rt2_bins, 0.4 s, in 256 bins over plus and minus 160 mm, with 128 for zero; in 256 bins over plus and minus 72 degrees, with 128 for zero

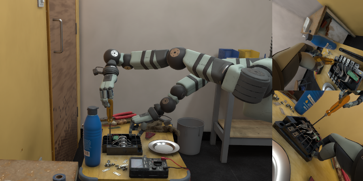R 523 265 31, 22 22 -95, 64 70 31, 7, tips 13 25 104, 13 51 106, 6 38 53, -9 36 46. L 558 389 196, -18 -5 -98, 43 -90 -4, 16, tips 12 -25 104, 20 -50 105, 5 -55 105, -9 -36 47. Camera -259 1230 566, 61 -75 -26, -77 -63 3

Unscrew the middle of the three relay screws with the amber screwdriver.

0 128 128 128 128 128 128 255 128 128 128 128 128 128 128 128 128 128 128 128 128 128 135 128 128 140 253 128 128 128 128 128 128 128 128 128 128 128 128
